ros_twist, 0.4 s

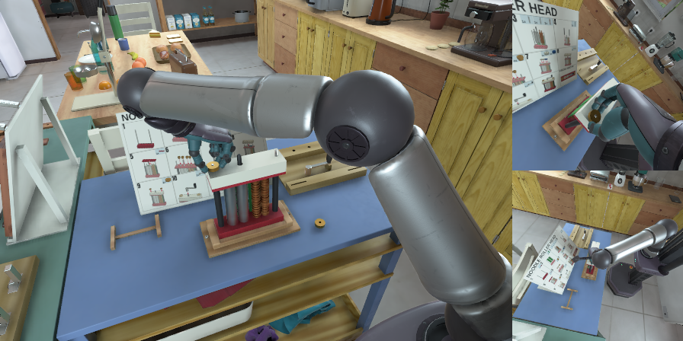R 535 280 243, -1 0 -100, 31 -95 0, 24, tips 15 26 124, 24 66 125, 6 65 125, -10 42 56, -22 42 51. Base. Camera -16 361 645, 75 -25 -61, -34 -94 -3

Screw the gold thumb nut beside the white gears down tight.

twist: {linear: {x: -0.002, y: 0.000, z: 0.000}, angular: {x: 0.01, y: 0.00, z: 1.99}}
gripper: {position: 0.037}
thumb: {thumb_x: 0.000, thumb_y: -0.013, thumb_z: 0.000}
index: {index_x: 0.000, index_y: 0.010, index_z: 0.000}
middle: {middle_x: 0.000, middle_y: 0.016, middle_z: 0.000}
ring: {ring_x: 0.000, ring_y: -0.003, ring_z: 0.020}
little: {little_x: -0.001, little_y: -0.004, little_z: 0.010}
cmd_vel: {linear: {x: 0.000, y: 0.000}, angular: {z: 0.000}}
